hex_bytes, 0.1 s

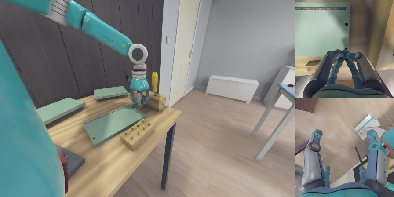R 483 -235 -260, 0 100 0, -70 0 72, 126, tips 0 -73 123, 72 0 123, 0 72 123, -72 0 123. L -36 226 414, -1 100 0, 1 0 100, 2, tips 0 6 123, 9 0 122, 0 -9 123, -7 0 123. Base. Head 46 26. Camera 294, 0 43 90, 100 0 0

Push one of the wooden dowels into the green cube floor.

800800800800800800000800800800800800800800800800800800800800800800800800800FFF800800800800800800800800800800800800800800800800800
